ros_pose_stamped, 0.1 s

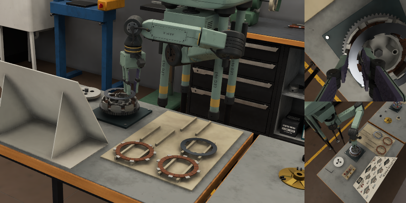R 584 -26 96, 0 0 -100, 85 -53 0, 22. Base. Camera 1826 770 655, -80 -45 -38, -51 86 5
pose: {position: {x: 0.5839, y: -0.0260, z: 0.0955}, orientation: {x: -0.875, y: -0.483, z: 0.000, w: 0.000}}
gripper: {position: 0.0224}
base: {forward: 0.0000, left: 0.0000, turn_left: 0.000}

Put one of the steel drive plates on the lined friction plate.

pose: {position: {x: 0.5839, y: -0.0270, z: 0.0905}, orientation: {x: -0.873, y: -0.487, z: 0.000, w: 0.000}}
gripper: {position: 0.0000}
